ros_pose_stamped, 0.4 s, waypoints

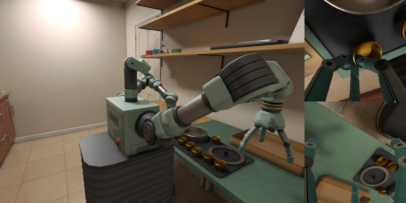R 368 -451 235, 0 0 -100, 0 100 0, 142, tips 0 -82 147, 71 41 147, -71 41 147. L 404 166 58, 0 -1 -100, 2 -100 1, 0, tips 0 8 146, 7 -5 145, -6 -5 145. Base. Camera -269 -699 546, 49 84 -24, 86 -51 1
right_pose: {position: {x: 0.3679, y: -0.4513, z: 0.2349}, orientation: {x: 0.000, y: -1.000, z: -0.001, w: 0.001}}
right_gripper: {position: 0.1421}
right_thumb: {thumb_x: 0.0000, thumb_y: -0.0818, thumb_z: 0.1467}
right_index: {index_x: 0.0707, index_y: 0.0408, index_z: 0.1467}
right_middle: {middle_x: -0.0707, middle_y: 0.0408, middle_z: 0.1467}
left_pose: {position: {x: 0.4040, y: 0.1661, z: 0.0582}, orientation: {x: 1.000, y: 0.009, z: 0.002, w: 0.003}}
left_gripper: {position: 0.0003}
left_thumb: {thumb_x: 0.0000, thumb_y: 0.0078, thumb_z: 0.1465}
left_index: {index_x: 0.0068, index_y: -0.0050, index_z: 0.1452}
left_middle: {middle_x: -0.0064, middle_y: -0.0052, middle_z: 0.1450}
base: {forward: 0.0000, left: 0.0000, turn_left: 0.000}

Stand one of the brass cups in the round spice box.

right_pose: {position: {x: 0.3679, y: -0.4513, z: 0.2350}, orientation: {x: 0.000, y: -1.000, z: -0.001, w: 0.000}}
left_pose: {position: {x: 0.4051, y: 0.1646, z: 0.1089}, orientation: {x: 1.000, y: 0.004, z: 0.001, w: 0.002}}
left_gripper: {position: 0.0000}
left_thumb: {thumb_x: 0.0000, thumb_y: -0.0032, thumb_z: 0.1404}
left_index: {index_x: -0.0012, index_y: 0.0041, index_z: 0.1393}
left_middle: {middle_x: 0.0006, middle_y: 0.0040, middle_z: 0.1400}
base: {forward: -0.0002, left: 0.0002, turn_left: 0.000}
